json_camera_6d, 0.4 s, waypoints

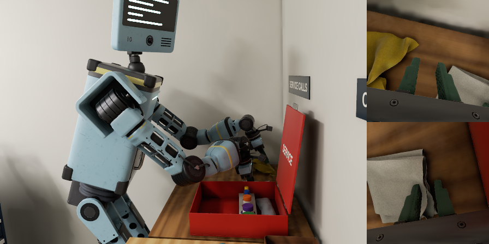R 307 284 1262, 36 91 22, -27 33 -91, 22. L 407 186 1408, 47 88 7, -19 17 -97, 28. Base. Camera 1285, -6 -99 -16
{"right": {"position": [0.307, 0.284, 1.262], "rotation": [0.895, -0.262, -0.361, -0.269, 0.327, -0.906], "gripper": 0.022}, "left": {"position": [0.407, 0.186, 1.408], "rotation": [0.863, -0.438, -0.250, -0.191, 0.175, -0.966], "gripper": 0.028}, "base": [0.000, 0.000, 0.000]}

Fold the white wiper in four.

{"right": {"position": [0.299, 0.264, 1.254], "rotation": [0.897, -0.276, -0.346, -0.274, 0.266, -0.924], "gripper": 0.028}, "left": {"position": [0.407, 0.186, 1.408], "rotation": [0.863, -0.438, -0.250, -0.191, 0.175, -0.966], "gripper": 0.028}, "base": [0.000, 0.000, 0.000]}
